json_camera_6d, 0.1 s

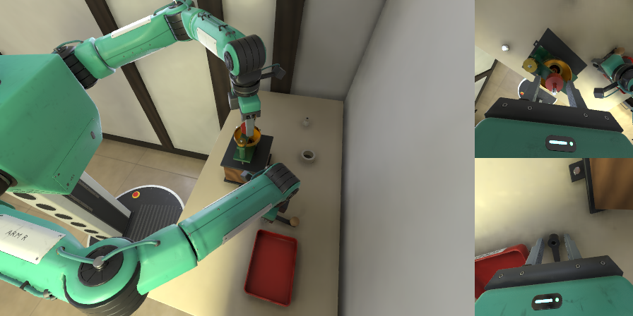R 93 173 685, -5 56 83, 40 -75 53, 42. L 29 -99 634, 6 60 80, 21 78 -59, 54. Base. Camera 1474, -6 -60 -80
{"right": {"position": [0.093, 0.173, 0.685], "rotation": [-0.916, -0.357, 0.185, 0.399, -0.749, 0.529], "gripper": 0.042}, "left": {"position": [0.029, -0.099, 0.634], "rotation": [0.976, -0.204, 0.081, 0.212, 0.776, -0.595], "gripper": 0.054}, "base": [0.000, 0.000, 0.000]}

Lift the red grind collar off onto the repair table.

{"right": {"position": [0.093, 0.173, 0.684], "rotation": [-0.916, -0.357, 0.185, 0.399, -0.749, 0.529], "gripper": 0.042}, "left": {"position": [0.028, -0.096, 0.637], "rotation": [0.976, -0.203, 0.081, 0.211, 0.775, -0.595], "gripper": 0.054}, "base": [0.000, 0.000, 0.000]}
